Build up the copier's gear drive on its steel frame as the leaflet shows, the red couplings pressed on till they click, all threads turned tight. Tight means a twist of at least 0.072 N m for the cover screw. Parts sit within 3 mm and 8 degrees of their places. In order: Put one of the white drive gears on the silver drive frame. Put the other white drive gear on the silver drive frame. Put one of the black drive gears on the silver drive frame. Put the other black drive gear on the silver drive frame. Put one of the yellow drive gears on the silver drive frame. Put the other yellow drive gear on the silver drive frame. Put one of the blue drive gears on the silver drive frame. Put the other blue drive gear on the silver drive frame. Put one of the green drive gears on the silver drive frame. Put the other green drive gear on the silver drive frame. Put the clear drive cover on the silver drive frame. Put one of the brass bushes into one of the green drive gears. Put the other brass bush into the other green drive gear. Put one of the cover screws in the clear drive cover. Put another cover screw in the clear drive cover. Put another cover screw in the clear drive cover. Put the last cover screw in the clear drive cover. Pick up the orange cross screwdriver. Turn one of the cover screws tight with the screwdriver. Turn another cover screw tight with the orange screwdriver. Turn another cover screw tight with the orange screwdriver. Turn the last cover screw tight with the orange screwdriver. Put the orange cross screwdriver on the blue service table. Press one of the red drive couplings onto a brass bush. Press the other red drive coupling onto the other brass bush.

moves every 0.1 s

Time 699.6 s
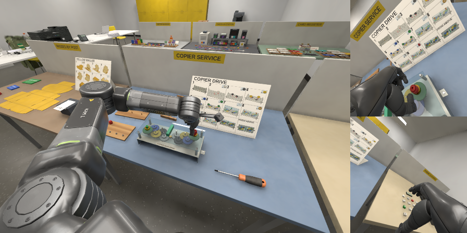C540 R636592246524591535551458575096t515488623i521606624m504606625r487607622l472604602e591586141 L514616361496600498472497404016t517475606i517431608m506457574r490460566l479460559e430558345 E537538

hold
hold
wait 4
L502498501501500497500t500495500i500505500
L504498502501500495500t501490500i501511500
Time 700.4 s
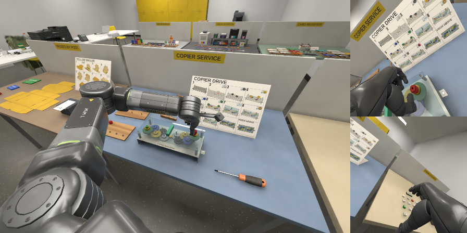C540 R635592246524591535551458575096t515488623i521606624m504606625r487607622l472604602e591586141 L515615361497600499472498404015t517474606i517432608m506457574r490460566l478461560e430558345 E537538

L503501501501500496500t501494499i501506498m500500499r500500499l501500499
L501505501t500502500i500501500m500499500r499500500l501500500
Lt500502501i500502501m500500501
L499502500t500500501i500503501m500500501r500500501
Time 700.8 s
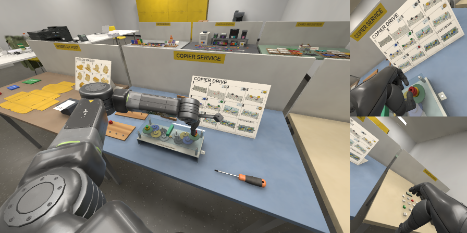C540 R636592246524591535551458575096t515488623i521606624m504606625r487607622l472604602e591586141 L516617362500600500472500404008t518470606i518438608m506456574r490460566l479461559e429559345 E537538

Lt500497500
Lt500495500
L500502501t501492496i502508496m500500498r500500498l500500499
L500504501t500499500i500501500m500499500r500500499l500499500
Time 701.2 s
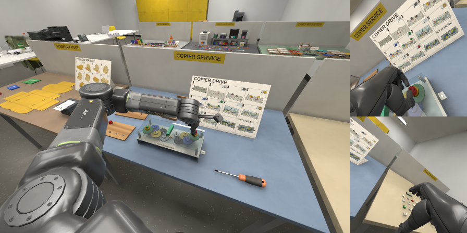C540 R636592246524591535551458575096t515488623i521606624m504606625r487607622l472604602e591586141 L515617361500600500472500404000t518465606i519443607m506457574r490460566l479461559e429559345 E537538

Lt500499499i500502499m499500500e501498500
Lt499501502i499496502m500500501r500500501l500500501
hold
hold
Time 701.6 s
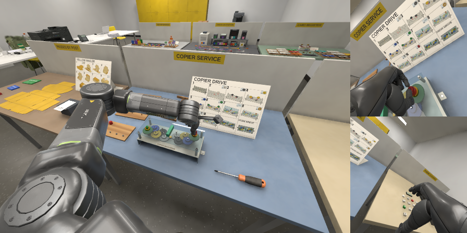C540 R636593246524591535551458575096t515488623i521606624m504606625r487607622l472604602e591586141 L516618362500600500472500404000t518464606i519442608m506456574r490460566l479461560e430559345 E537538

Lt500501501
hold
L499501501t500502501
L499502501
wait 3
L499502500t500502502
hold
L499503499t500503502
hold
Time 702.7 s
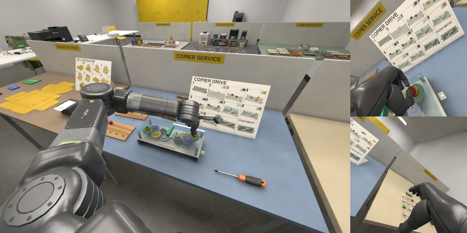C540 R636593246524591535551458575096t515488623i521606624m504606625r487607622l472604602e591586141 L516618362501600500472500404000t518464606i519441608m506456574r490460566l478461560e430559345 E537538

L499503499
L499503499
Lt500504503
L499503499
hold
Lt500505504
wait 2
L499506499t500506504
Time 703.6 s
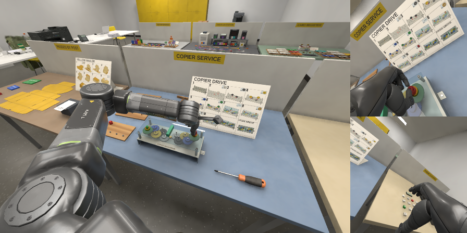C540 R636593246524591535551458575096t515488623i521606624m504606625r487607622l472604602e591586141 L516618361501600500472500404000t517463605i519441608m506456574r490460566l478461560e430559345 E537538

L499508499
L499509499t500506505
L499509499
L499510500t501507506
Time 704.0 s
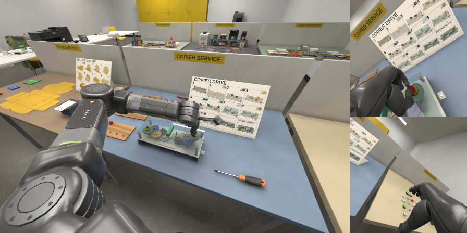C540 R636593246524590535551457575096t515488623i521606624m504606625r487607622l472604602e591586141 L516619362501600500472501404000t517463604i519441608m506456574r490460566l479461560e430560346 E537538

L499510500t501508506
hold
L499511500
Lt501503503i500502499l500500499
Lt501500501i500504498m500500498r500500498l500500498
Lt501499501m500500497r500500497l501500497
Lm500500497r500500497
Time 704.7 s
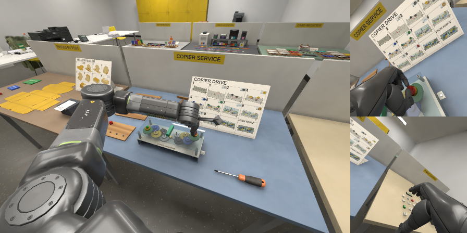C540 R636593246524591535551458575096t515488623i521606624m504606625r487607622l472604602e591586141 L516619361501600500472500404000t517462602i518441607m506456572r490460564l479461558e430560346 E537538

L498510499t501498502i501505499m500500497r500500497l501499497
L498510499t501499502i501505498m500500497r500500497
hold
Lt501498502i501507497m500500497r500499498l500500498
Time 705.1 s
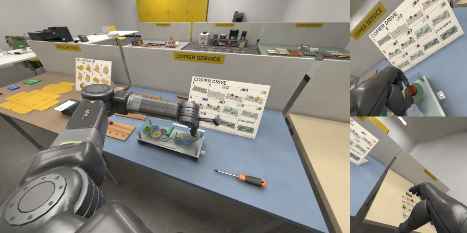C540 R636593246524591535551457575096t515488623i521606624m504606625r487607622l472604602e591586141 L516620361501600500472501404000t517462602i518441607m506456569r490460561l479460555e430560346 E537538

Lm500500497r500499497l500500498
Lm500500497l500500498
Lm500500497r500499498l500499498
Lr499499498
